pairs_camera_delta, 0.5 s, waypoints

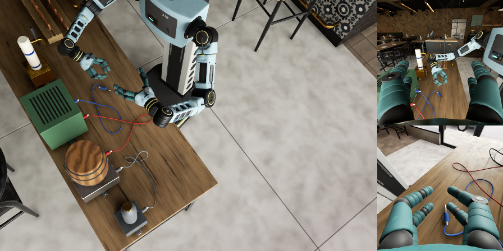R -429 -267 1752, 71 50 50, -31 86 -41, 26, tips 19 -21 131, 19 21 131, -19 21 131, -19 -21 131. L -249 -187 1448, -66 -69 29, 74 -57 35, 112, tips 19 66 131, 19 -66 131, -19 -66 131, -19 66 131. Base. Camera 1683, 12 -39 -91

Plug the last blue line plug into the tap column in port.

R: position x=+8 y=-5 z=+3 rotation rx=+0.1 ry=-0.1 rz=+0.0 thumb thumb_x=+0 thumb_y=+0 thumb_z=+0 index index_x=+0 index_y=+0 index_z=+0 middle middle_x=+0 middle_y=+1 middle_z=+0 ring ring_x=+0 ring_y=+0 ring_z=+0 | L: position x=+2 y=+2 z=-1 rotation rx=+0.0 ry=-0.1 rz=+0.1 | base forward=-3 left=-11 turn_left=-0.1
